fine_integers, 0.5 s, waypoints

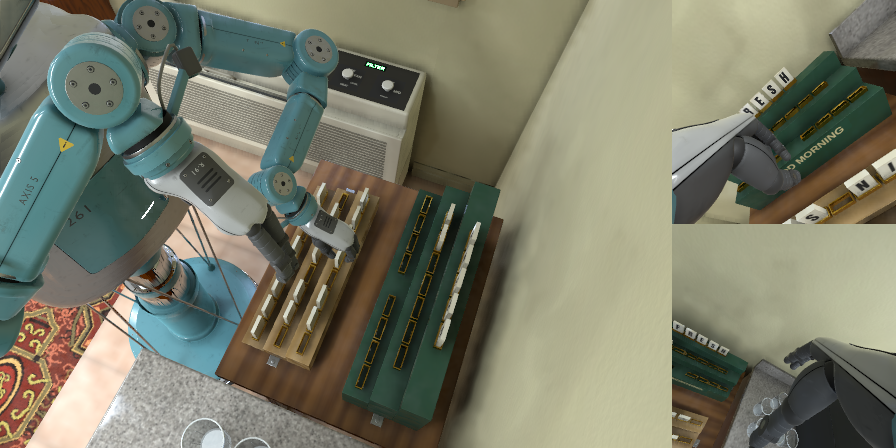R 466 38 636, 0 0 -100, 100 0 0, 96, tips 15 -12 123, 21 106 124, 4 106 125. L 448 227 203, 12 4 -99, -94 -32 -13, 9, tips 15 -30 124, 15 -64 126, 6 -44 74. Base. Camera 699 -92 1148, -28 35 -89, 80 60 -2
46632,3789,63612,-22218,-22208,3,9600,1501,-1201,12308,2122,10562,12426,403,10631,12533,44833,22661,20296,-24740,17628,-1131,871,1513,-2992,12448,1503,-6357,12595,621,-4369,7377,0,0,0

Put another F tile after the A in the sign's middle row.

46637,3787,63598,-22216,-22206,-8,9600,1500,-1198,12309,2123,10560,12426,403,10630,12534,39253,15820,11750,-24808,17639,-1018,895,1524,-2965,12450,1486,-6344,12590,611,-4375,7394,-37,-29,1
